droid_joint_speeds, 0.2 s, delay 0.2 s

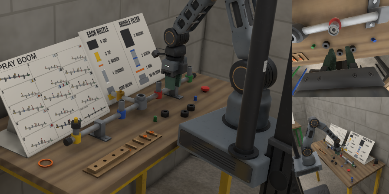R joints 0 16 128 -1 35 -12, 405 2 104, 0 -1 -100, 22 -98 1, 29. Torso joints 531. Base. Camera -771 1222 798, 67 -62 -41, -66 -75 5

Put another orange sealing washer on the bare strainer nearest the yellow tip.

[-0.68, -0.03, 0.22, 0.01, -0.19, 0.67, 0.70, 0.000, 0.000, 0.000, 0.00]
